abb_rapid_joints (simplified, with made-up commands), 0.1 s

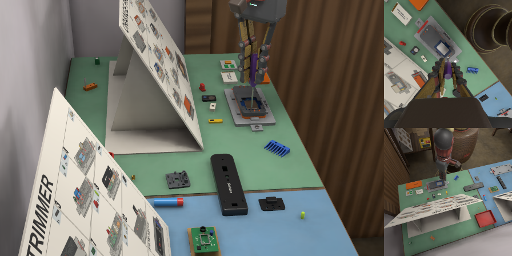R joints 44 11 34 104 0 32 99, 377 -338 918, 0 0 -100, -59 80 0, 14. Torso joints 243. Base. Camera 839 571 1418, -29 -80 -53, -94 33 2
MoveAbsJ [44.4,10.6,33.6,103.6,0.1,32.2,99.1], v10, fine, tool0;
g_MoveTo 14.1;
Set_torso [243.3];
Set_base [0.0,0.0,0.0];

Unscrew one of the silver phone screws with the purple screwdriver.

MoveAbsJ [44.4,10.9,33.8,103.4,0.3,32.1,118.5], v20, fine, tool0;
g_MoveTo 5.1;
